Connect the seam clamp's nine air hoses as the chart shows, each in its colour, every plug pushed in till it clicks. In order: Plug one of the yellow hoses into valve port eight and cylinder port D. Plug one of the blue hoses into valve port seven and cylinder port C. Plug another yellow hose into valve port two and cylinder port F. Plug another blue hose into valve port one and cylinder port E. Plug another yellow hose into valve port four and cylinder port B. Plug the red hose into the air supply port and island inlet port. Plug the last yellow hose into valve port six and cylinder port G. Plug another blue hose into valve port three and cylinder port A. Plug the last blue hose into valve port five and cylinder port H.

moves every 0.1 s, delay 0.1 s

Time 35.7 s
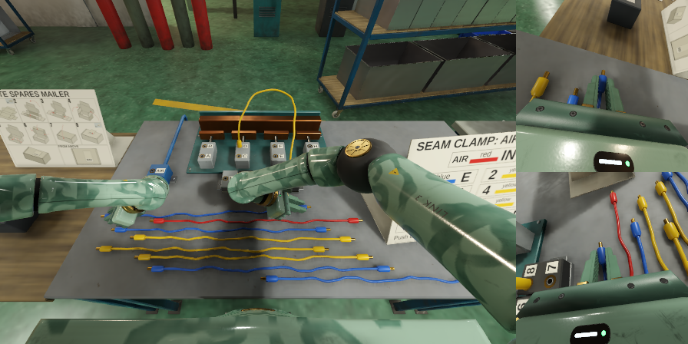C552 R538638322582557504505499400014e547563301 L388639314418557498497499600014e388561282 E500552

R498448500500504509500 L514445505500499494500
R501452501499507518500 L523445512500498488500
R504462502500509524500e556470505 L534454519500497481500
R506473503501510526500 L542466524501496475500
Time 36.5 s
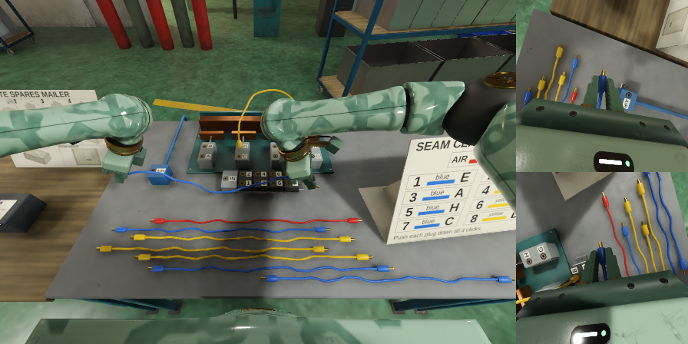C552 R539609323541591494486500401014e582540304 L412606328453588495490500599014e384543283 E500552

R506488505506510526500 L545481529504496471500
R506488506507510526500 L546480529505497471500
R506488507508510526500 L545480529506497470500
R506487507509510526500 L545479529506496470500
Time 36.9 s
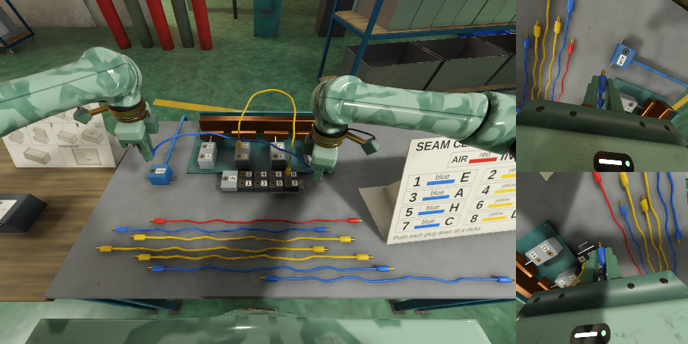C552 R541604326502600499471500404014e604545294 L431599340493600499484500599014e387543286 E500552

R506486507510510525500 L545478530507496471500
R506486507510509524500 L544478530507496472500
R506487506510508521500 L539480527506496475500
R505489505509507518500 L533482522506497479500
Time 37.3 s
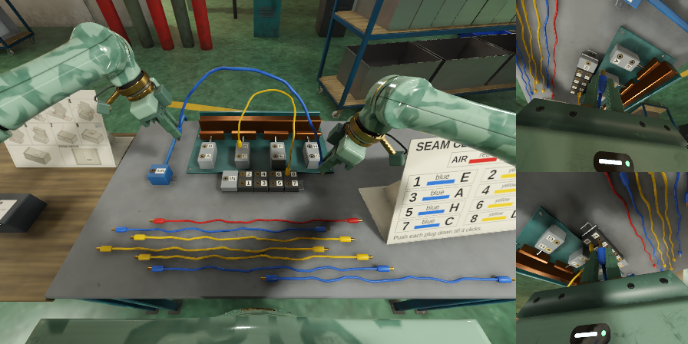C552 R543599329467593515458500409014e620551279 L450590353534594508478500598014e390547289 E500552

R504492504507505513500 L523487516505498485500
R502495503505503508500 L514492510503498490500
R501497501502502504500 L507496505501499494500
hold
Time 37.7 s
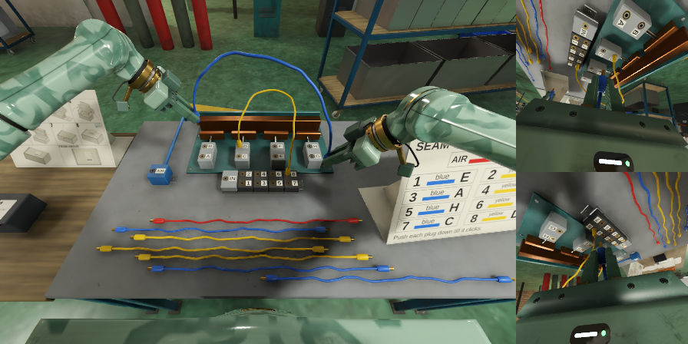C552 R545595331451583528450500413014e627553269 L460584360554583515475499597014e394551291 E500552

hold
hold
hold
hold
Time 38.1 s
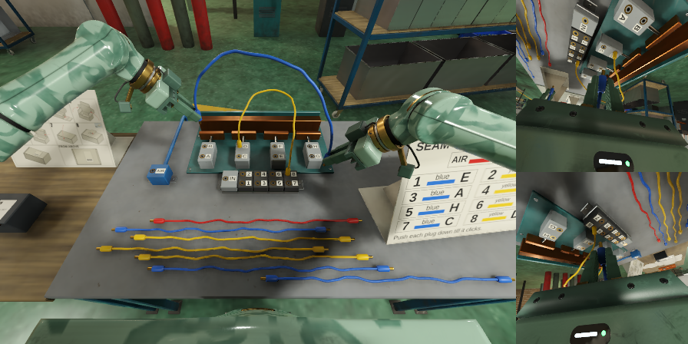C552 R545595331450582529450500414014e627553268 L461584361556582515475500597014e394551291 E500552

L500499499
hold
hold
hold
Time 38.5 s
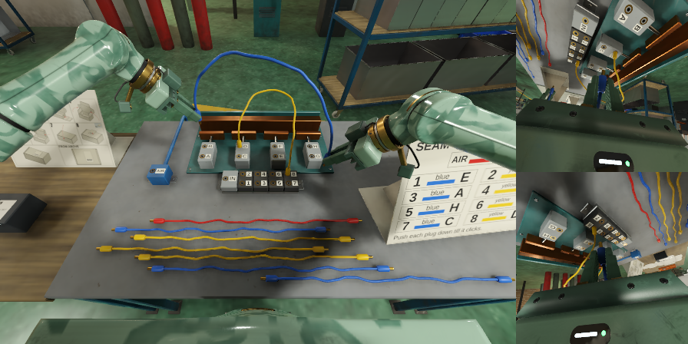C552 R545595331450582529450500414014e627553268 L461584360556582515475500597014e394551291 E500552

hold
R493508503 L506507501
R486518507 L512516503
R477531511 L520529507
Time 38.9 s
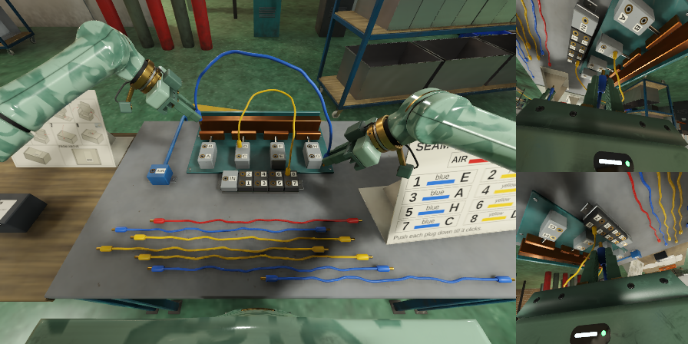C552 R544596332450582529450500414014e626554269 L462585361556582515475500597014e394552291 E500552

R472539515 L526538509500499500500
R471541515 L530543509
R475538512 L530543508
R481531508 L527539507
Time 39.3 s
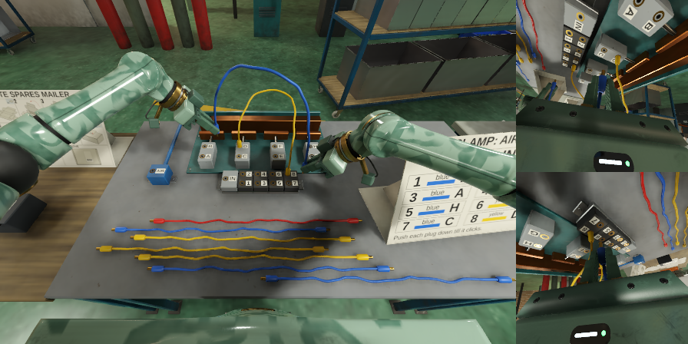C552 R533612337450582528450499413014e617563277 L473600364556582514475501597014e403559295 E500552

R486525506 L524535506
R492517503 L519529505
R498511501 L513523503
L506515501
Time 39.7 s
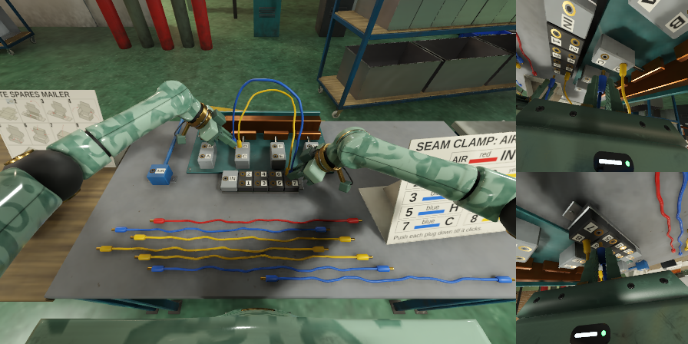C552 R526623340450582528450500413014e610570280 L483615366556582514475500597014e414567297 E500552

R500501499 L502510500
hold
hold
hold
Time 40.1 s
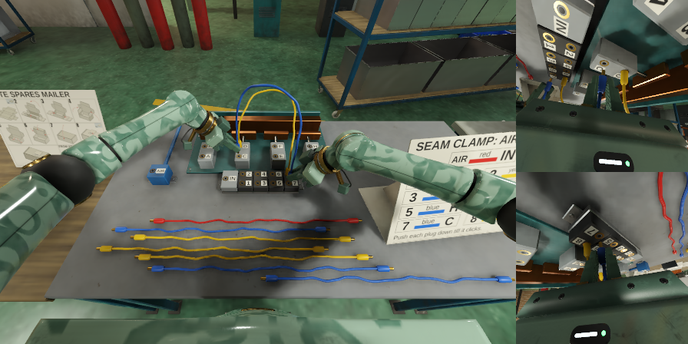C552 R527625340450582529450500414014e610571280 L485620367556582515474500597014e416569297 E500552

hold
hold
R500498499
hold
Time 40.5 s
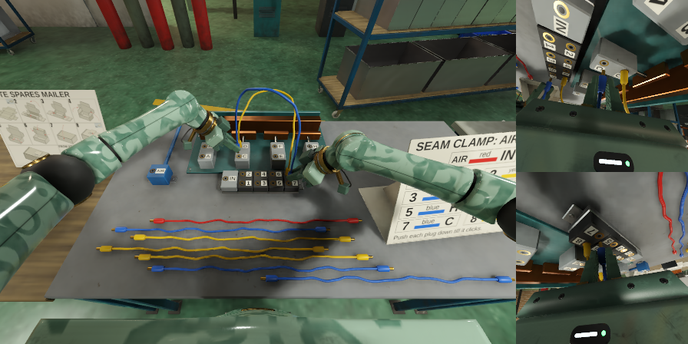C552 R527625340450582529450500414014e610571280 L485620367556582515474500597014e416569297 E500552

hold
L500499500
hold
hold
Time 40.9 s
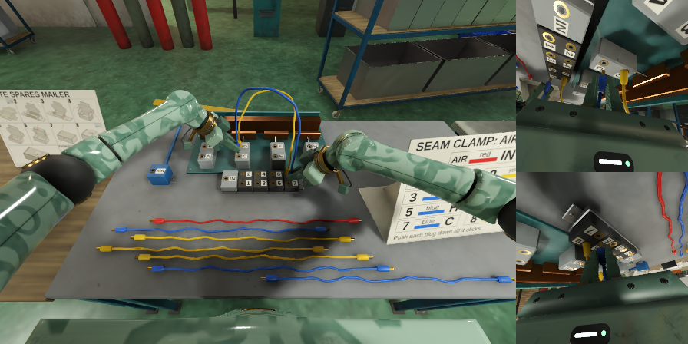C552 R527624340450582529450500414014e610571280 L485620367556582515474500597014e416569297 E500552

hold
R500501500 L500501499
R500504500 L500503499
R500505500 L500505499
R500505500 L500505499
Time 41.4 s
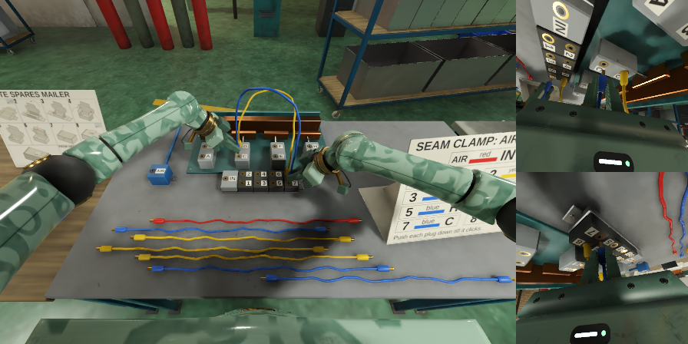C552 R527625340450582529450500414014e610571280 L485621367556582515474500597014e417569297 E500552

R500505499 L500505499
R500505499 L500505499
R500505499 L500505499
R500505500 L500505499
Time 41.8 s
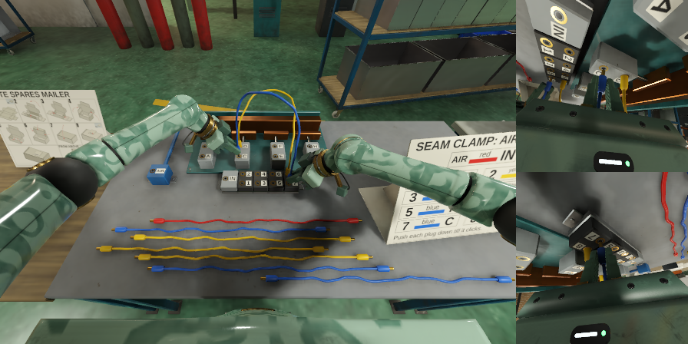C552 R527628340450582529450500414014e610572280 L485624367556582515474500597014e417570297 E500552

R500505500 L500505499
R500505499 L500505500
R501507499 L499506500
R501508500 L499507500
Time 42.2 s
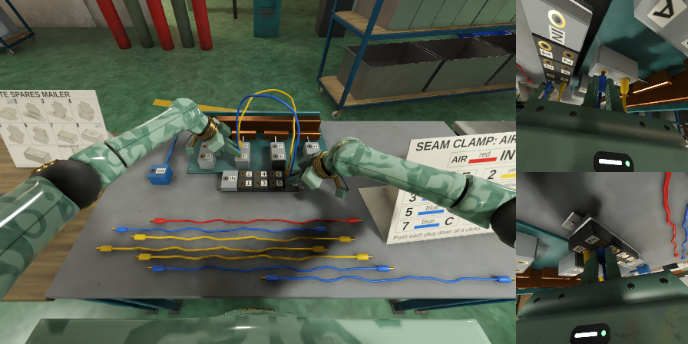C552 R527629341450581529450500413014e609573280 L485626367556581515475500597014e418571297 E500552

R501509500 L499509500
R501508499 L499510500
R501510499 L499510500
R501512500 L499512500
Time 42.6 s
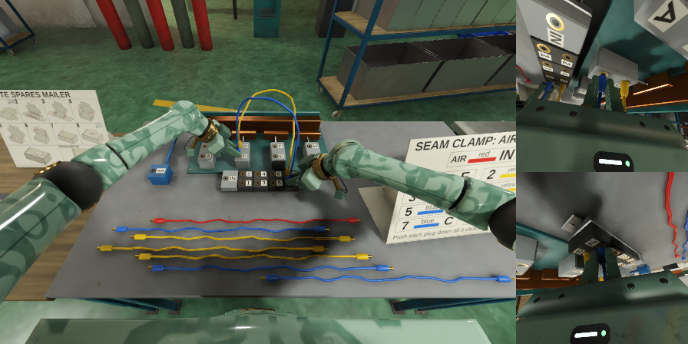C552 R526631341449581530450501414014e609574280 L485627367557581516474499597014e418572297 E500552

R501514500 L498514500499500502500
R501516500 L498515500
R500501502500500500500 L500500502500500500500
R501501501499500499500 L499499501499500501500
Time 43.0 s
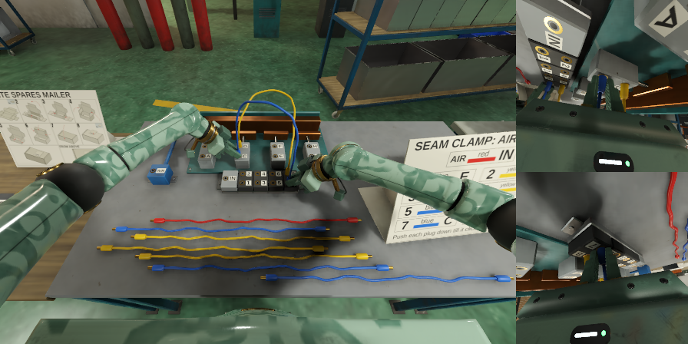C552 R526632341449580530450500414014e609575280 L485628368557581516474499597014e419573297 E500552

hold
hold
hold
hold
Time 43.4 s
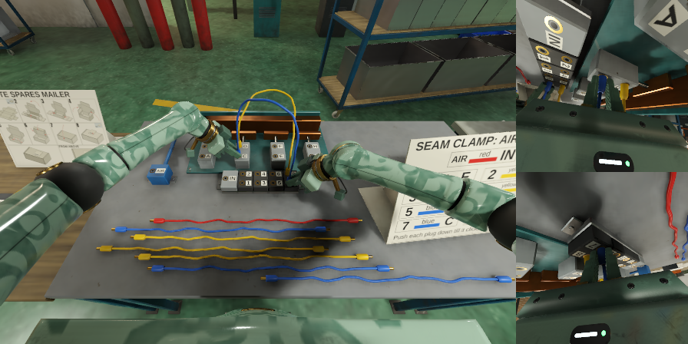C552 R526632340449581529450500413014e609574279 L485628367556581515475500597014e419573296 E500552

hold
R500500500500500500500
hold
hold
hold
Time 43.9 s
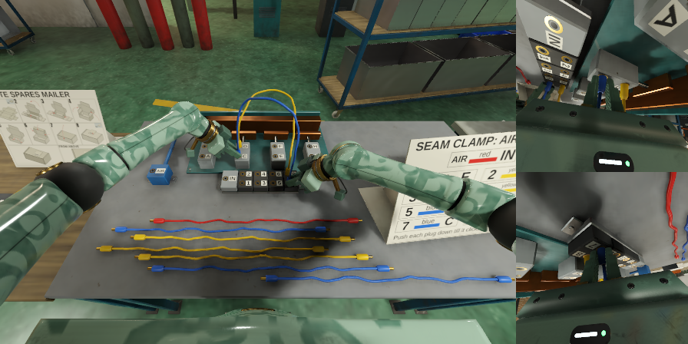C552 R526632340449581529450500413014e609574279 L485628367556581515475500597014e419573296 E500552

R500500500500500500513 L499499501501500500513
hold
hold
L500500499
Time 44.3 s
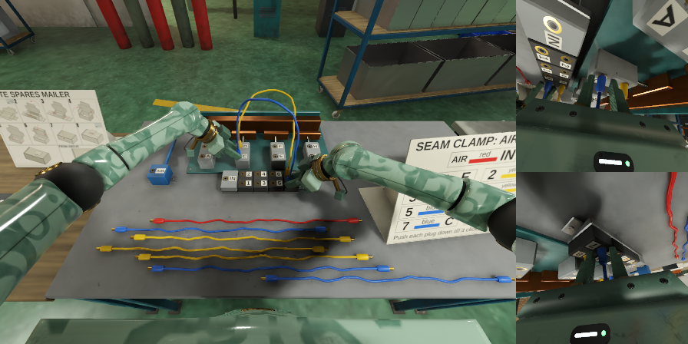C552 R527632340449581529450499413027e609574279 L485628367557581515475500597027e419573296 E500552

R501498498 L499498498500500501500
R507492495500500499500 L492492497
R515482492 L485481495500500501500
R523466488500500499500 L476465493
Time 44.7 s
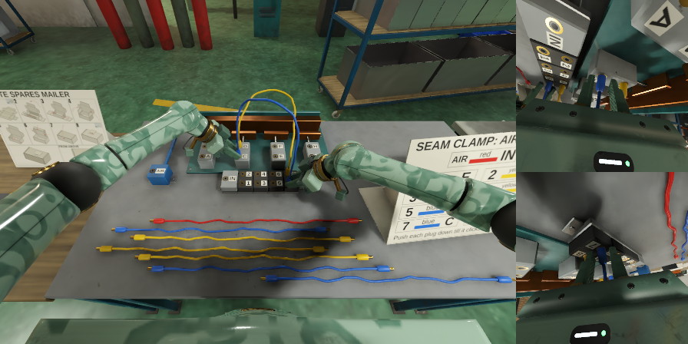C552 R528631339449581529450500413027e610574278 L483627367556582515475499597027e417572295 E500552

R528455483499500497500 L470454488499500502500
R528459474494497490500 L466456476497501509500
R526471467490494482500 L466468463495503517500
R521488465488492477500 L469488453494504523500
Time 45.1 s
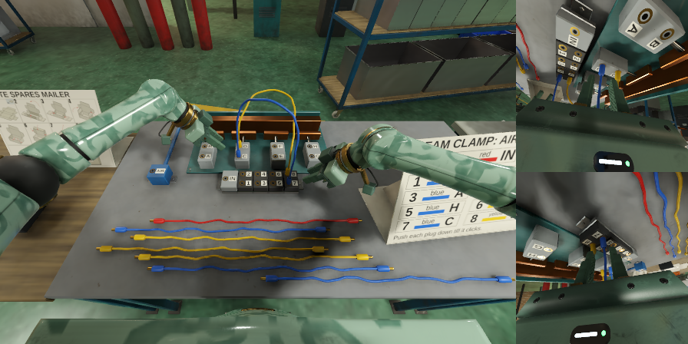C552 R539615332455585526451501413027e620563274 L471610361551585514474499597027e403564293 E500552

R518501465487491475500 L473504448493505526500
R516507464487491474500 L475511445493505528500
R515508464488491473500 L475512444493505529500
R515508465490490472500 L475512444493505530500
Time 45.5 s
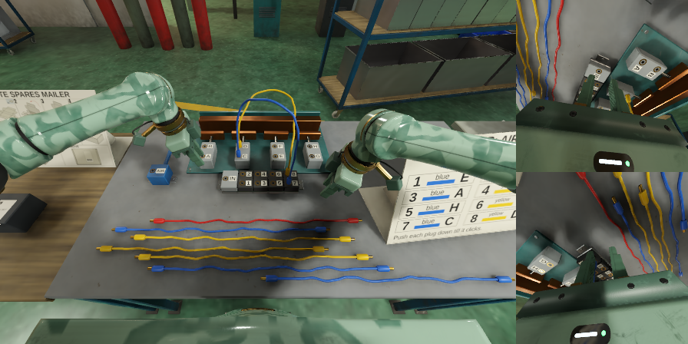C552 R547613317485599507462500407027e619554279 L459609340518598505481499598027e394554290 E500552

R516507466491490472500 L475512445494505530500
R516507467491491471500 L476511445495505530500
R515506467492491471529 L476510445495505530529
R515506468493491471500 L476509446495505530500
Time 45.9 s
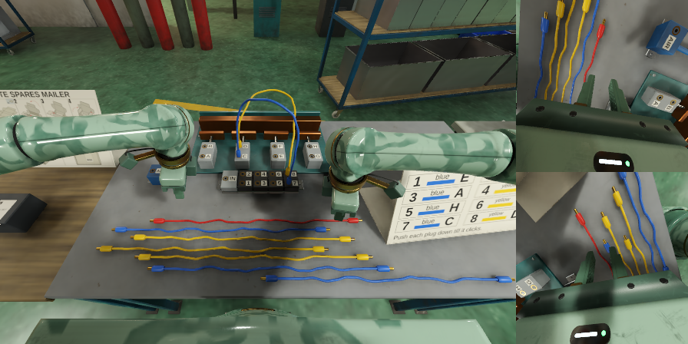C552 R554616303525597494475500403027e609549290 L448614316475597498488499599027e395548292 E500552

R515507469494491471500 L476508447496505530500
R515509471496491471500 L477511449497505530500
R514514474497491472500 L479516455498504528500
R510522482498493477500 L485525470499503523500
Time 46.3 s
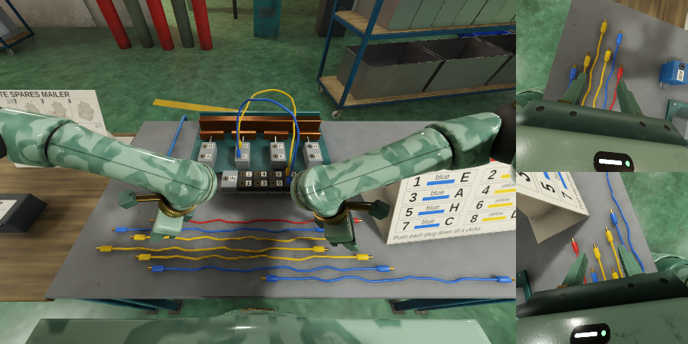C552 R560619290563578493489500401056e590544301 L438618294437578498496500600056e408542300 E500552

R506527490499495483500 L491530484499503518500
R503524497499496489500 L496525494499502511500e526526503
R501516499499498494500 L499516498500501506500e512518500
R500507499 L500508499500500502500
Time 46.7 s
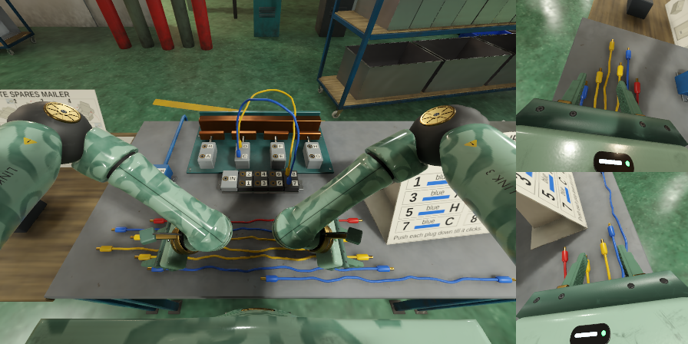C552 R564629285582558498498500400056e572552305 L433629286418558501501500600056e425550305 E500552

R500502499
hold
hold
R505503500501499500471 L494503499500500500466
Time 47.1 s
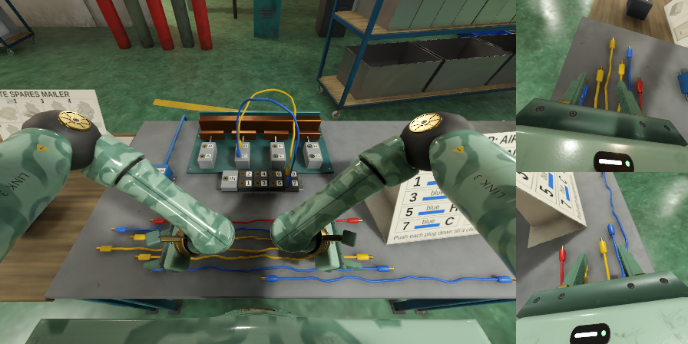C552 R564631285583556498498499400056e571554305 L433631286417556501501500600056e426553305 E500552

R511506500501499501500e514507496 L488506499500501500500
R516508499e520509494 L483509498500501499500
R518510500500499501500e521509494 L481511498500501499500
R516512500e518512493 L482513499500501499500
